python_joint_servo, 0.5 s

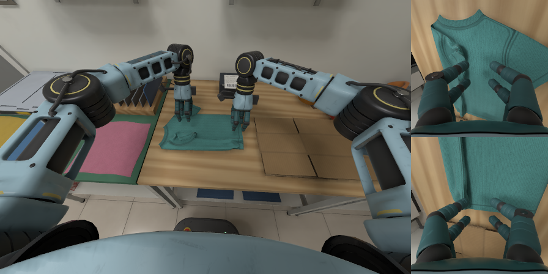R joints 91 23 -94 72 104 -97 49, 499 -110 62, -27 0 -96, 96 -1 -27, 34, tips 19 -25 131, 19 25 131, -19 25 131, -19 -25 131. L joints 92 14 -97 52 -74 100 38, 537 111 62, -30 0 -95, 95 -1 -30, 34, tips 19 25 131, 19 -25 131, -19 -25 131, -19 25 131. Torso joints 619. Base. Head 3 54. Camera 127 4 489, 58 3 -82, 5 -100 0
right.servo_j([1.596, 0.409, -1.647, 1.259, 1.816, -1.689, 0.860])
right.gripper.move(0.034)
right.move_thumb(0.019, -0.025, 0.131)
right.move_index(0.019, 0.025, 0.131)
right.move_middle(-0.019, 0.025, 0.131)
right.move_ring(-0.019, -0.025, 0.131)
left.servo_j([1.602, 0.238, -1.690, 0.900, -1.292, 1.743, 0.659])
left.gripper.move(0.034)
left.move_thumb(0.019, 0.025, 0.131)
left.move_index(0.019, -0.025, 0.131)
left.move_middle(-0.019, -0.025, 0.131)
left.move_ring(-0.019, 0.025, 0.131)
torso.move(0.619)
base.move(0.000, 0.000, 0.000)
head.move(0.049, 0.951)

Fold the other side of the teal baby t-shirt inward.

right.servo_j([1.645, 0.451, -1.637, 1.351, 1.720, -1.610, 0.903])
right.move_thumb(0.019, -0.026, 0.131)
right.move_middle(-0.019, 0.026, 0.131)
left.servo_j([1.659, 0.316, -1.686, 1.061, -1.353, 1.648, 0.733])
left.move_thumb(0.019, 0.024, 0.131)
left.move_middle(-0.019, -0.024, 0.131)
